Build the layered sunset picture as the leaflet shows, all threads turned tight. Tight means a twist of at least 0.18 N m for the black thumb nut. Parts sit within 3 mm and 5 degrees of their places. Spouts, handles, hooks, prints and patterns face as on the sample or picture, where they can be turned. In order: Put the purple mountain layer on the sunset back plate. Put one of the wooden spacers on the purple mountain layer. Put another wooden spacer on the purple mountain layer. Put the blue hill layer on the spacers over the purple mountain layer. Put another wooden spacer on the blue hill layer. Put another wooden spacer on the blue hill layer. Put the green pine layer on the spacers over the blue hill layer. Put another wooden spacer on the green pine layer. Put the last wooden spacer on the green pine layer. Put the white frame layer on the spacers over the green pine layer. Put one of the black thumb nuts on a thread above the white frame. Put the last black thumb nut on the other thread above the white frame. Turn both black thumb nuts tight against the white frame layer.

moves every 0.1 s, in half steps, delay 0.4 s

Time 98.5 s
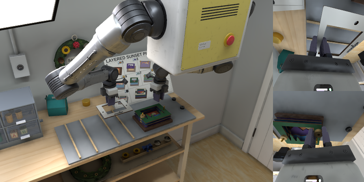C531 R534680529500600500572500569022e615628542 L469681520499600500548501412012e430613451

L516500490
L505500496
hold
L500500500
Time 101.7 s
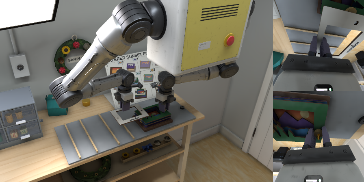C531 R540688518500600499572500569022e619631536 L487680507500600500548500412012e435618447

hold
R500494500 L506500504
R500482500 L516500509
R501468504 L535500519
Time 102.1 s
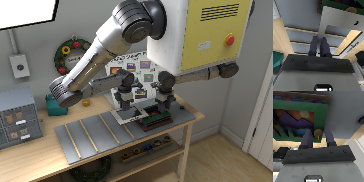C531 R540688518500600499572500569037e619631536 L487680507500600500548500412012e435618447

R502456506 L556500531e535518545
R509458520 L574500539e548524557
R520474542 L582500544
R532490565 L583500546
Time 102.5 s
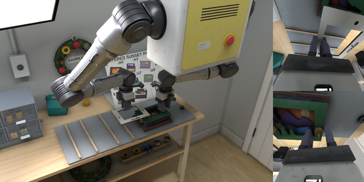C531 R540686518500600499572500569037e619630536 L490680508500600500548500412012e436619448

R540498586 L578498544
R544500597 L564498534
R545500601 L542500521
R545506599 L521500511
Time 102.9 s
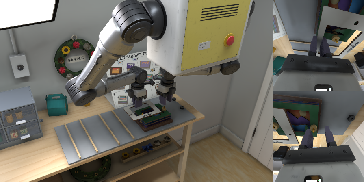C531 R543679524500600499572500569037e622628540 L506680517500600500548500412012e446624459

R542516598e532460529 L508500504
R540534587e521470522
R533554573503500501500
R522556547
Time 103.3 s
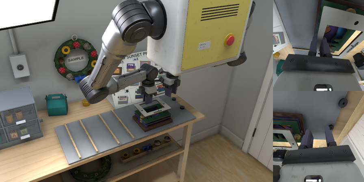C531 R552679545500600499572500569037e631619547 L518680524499600500548500412012e457627468

R510542522
R502526506
hold
R500502500
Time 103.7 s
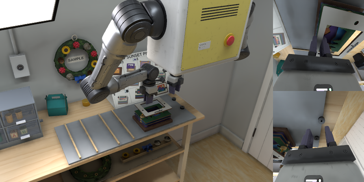C531 R560688563500600500572500569037e636613552 L518680524500600500548500412012e458627469

hold
hold
R500502500 L500502500
R500506500 L500506500
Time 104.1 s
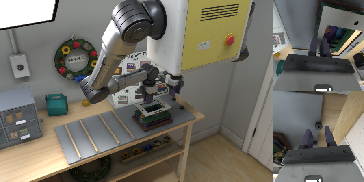C531 R561692565500600500572500569037e635614551 L518680524500600500548500412012e458627469

R499510498 L500508500
R501510497 L500510500
R500510500 L500510500
R500510500 L500510500
R500510500 L500510500
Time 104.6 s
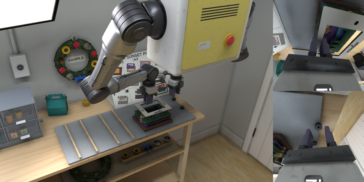C531 R561693565500600500572500569037e635615551 L518681524500600500548500412012e458628469

R500510500 L500512500
R500510500 L500512500
R500510500 L500510500499500498500
R500510500 L500508500
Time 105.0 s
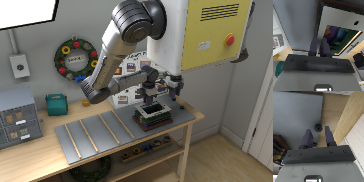C531 R561695565500600500572500569037e634615550 L518683524500600500548500412012e459628468

R500510500 L500508500
R500510500 L498508501
R500498500 L500500500500500500500
hold
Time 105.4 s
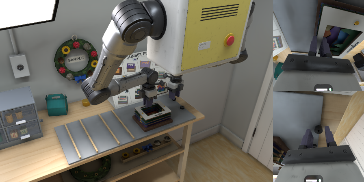C531 R561698565500600500572500569037e633616550 L518685524500600500548499412012e459628468

hold
hold
hold
hold
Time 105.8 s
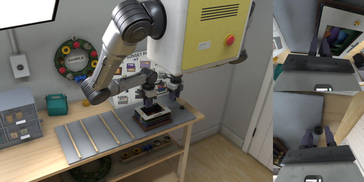C531 R561698565500600500572500569037e633617549 L518686524502600500547499412012e459628468

hold
R500504500 L500498500501500502500
R500508500 L498498501501500504500
R500510500 L498500501
R500508500 L498504501
R500508500499500498500 L500506500
R502508499
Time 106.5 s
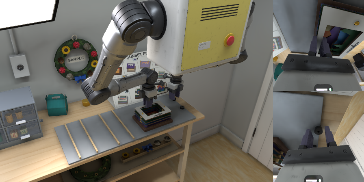C531 R561698565500600500572500569037e633617549 L518686524501600500547499412012e459628468

R500506500
hold
hold
R500500500500500500463 L500500500500500500510
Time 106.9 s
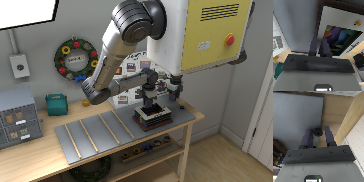C531 R561700565500600500572500569037e632617549 L518686524500600500548500412012e459629468

L500500500500498500508
hold
hold
hold
hold
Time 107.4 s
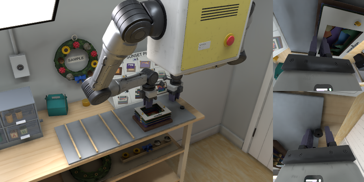C531 R561701565501600500572500569037e632618549 L518686524500600500547500412012e460629468

hold
hold
R499486498 L500490500
R496470495 L500476500
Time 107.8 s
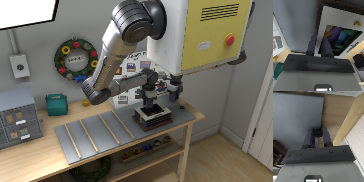C531 R561701565501600500572500569025e632618549 L518686524500600500548500412020e460629468

R486448484 L497460499
R470430464 L494450496
R451422441 L480460482
R439428426 L466478466
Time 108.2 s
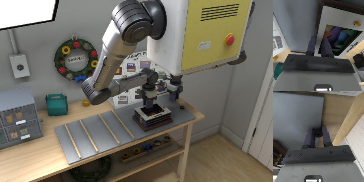C531 R561700565501600500572500569025e632617549 L518686524500600500548500412020e459629468

R431450415 L446492445
R428472413e441534485 L431498434
R428488413e433538480 L425502427
R429496415e430540472 L425502427
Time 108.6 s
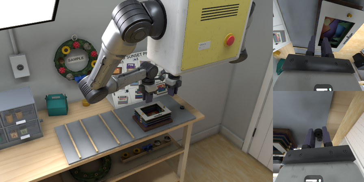C531 R555686557501600500572500569025e633616550 L516676523500600501548501412020e456627467

R432502414e427540465 L426502427
R431502415e426536461 L426500427
R429500415e425532457 L430502430
R431500415e424528455 L436502436
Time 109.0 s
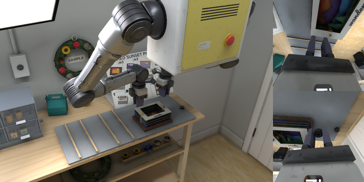C531 R540678539501600500572500569025e620624547 L503675509500600500548501412020e443623453

R434500418e426522455 L453500453
R439500426 L471500472
R456500444 L487500488
R472500465
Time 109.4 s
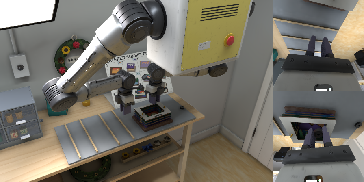C531 R525679520501600500572500569025e604632538 L487676493500600500548501412020e430614436

R488498485
hold
R500500500
hold
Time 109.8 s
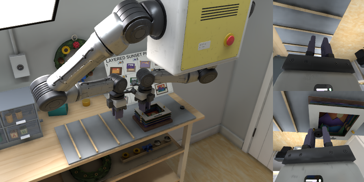C531 R512679504501600500572499569025e590635529 L479676486500600500548500412020e426609428

L498500501
hold
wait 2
R500502500
R500506500498502501500
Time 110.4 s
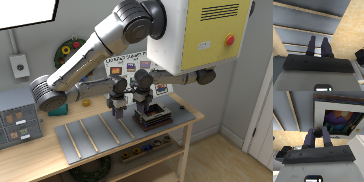C531 R510679502501600500572500569025e588636527 L479676486500600500548500412020e426609428

R500508500
R500510500
R500510500
R500510500
R500512500
R500512500
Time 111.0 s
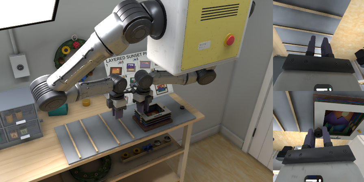C531 R510680502500600499573500569025e588636527 L479676486500600500548500412020e425609428

R500510500
hold
R500500500500500500500
hold
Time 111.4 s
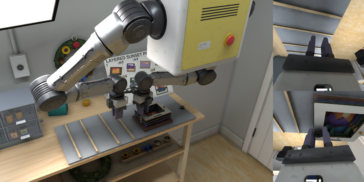C531 R510682502500600499573500569025e588636527 L479676486500600500548500412020e425609428

hold
hold
hold
hold
R500500500500500500512 L500500500500500500516
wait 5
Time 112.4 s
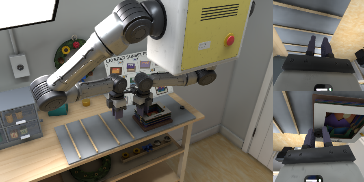C531 R510683503501600499573500569025e588636526 L479676486500600500548500412020e425609428

hold
hold
hold
hold
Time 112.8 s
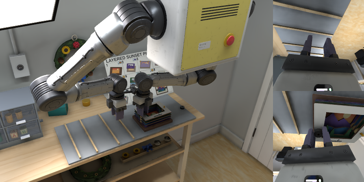C531 R510683503501600499573500569025e588636526 L479676486500600500548500412036e425609428

hold
R499490498
R501480497
R500476500 L505500502500492500500
R503480503 L511500507500480500500
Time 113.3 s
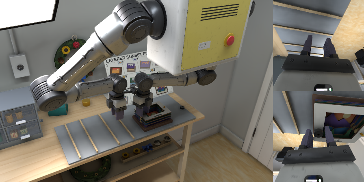C531 R510683503501600499573500569037e588636526 L479676486500600500548500412036e425609428

R515488512 L524500513500460500500
R531496521 L536500517500440500500
R558500536 L544500522500426500500
R578500550 L548500525500418500500
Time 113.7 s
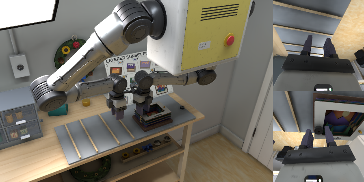C531 R510679502501600499573500569037e588636527 L480676486500600500552500415036e427610428

R587500558 L548500527502416499500
R590500559e594472542 L548500525501416497500
R590502559e596464542 L547500523499418498500
R590500561 L548500525500418500500
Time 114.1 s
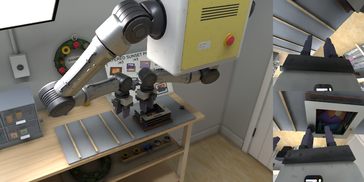C531 R517678507501600499573500568037e595635530 L486676490500600500581500441036e433617429

R592500558500498500500 L548498525500416500500
R590502559 L548500525500416500500
R590512559 L542502523500424500500
R589522557 L537504519500436500500e565526504
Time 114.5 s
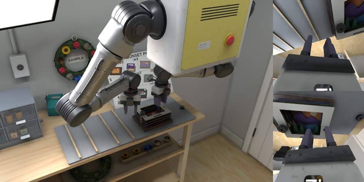C531 R536678520500600499573500569037e616630539 L497676495501600500600499500036e447628430

R575542549 L524510513500456500500e544516503
R559558540 L514516508500476500500e528508500
R536554523 L505514502500490500500
R517538511503500501500
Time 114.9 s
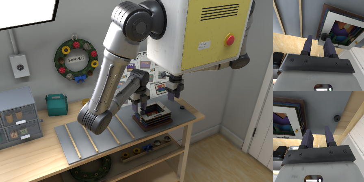C531 R556679533500600499572500569037e636619544 L507676501501600500582499558036e465637430

R501520504
R499508498500500500500
hold
hold
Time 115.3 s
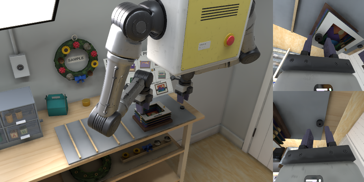C531 R570690541500600499572500569037e645614544 L511678503501600500566499575036e472639430

hold
hold
hold
R500506500 L500504500
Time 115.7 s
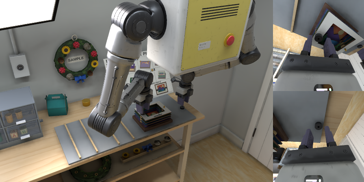C531 R570692542500600500572500569037e645614543 L511678503501600500566499575036e472639430

R500514500 L498508501
R500522500 L498512501498498501500
R500528500 L500514500
R500528500 L501514502
R500524500 L500512500501500502500
R499518503 L500510500
R500512500e495500504 L502506499
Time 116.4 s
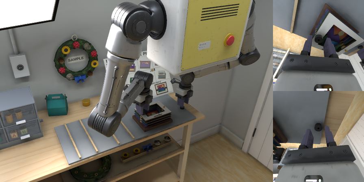C531 R570695542500600500572500569037e645615542 L510680503501600500566500575036e472639430

L500502500
hold
hold
R500500500500500500463 L500500500500500500463
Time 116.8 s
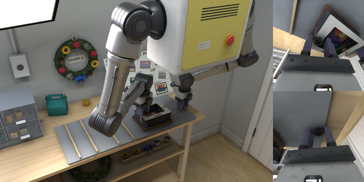C531 R570700542500600500572500569037e643617541 L510683503500600500566500575036e473639430

hold
hold
hold
hold
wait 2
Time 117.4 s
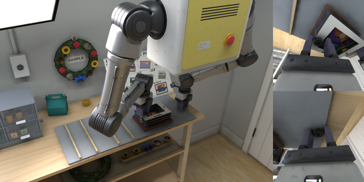C531 R570701542500600500572500569037e643617542 L510683503500600500566500575036e473639430

hold
R500488500
R497472499500496500500
R495450498500482500500
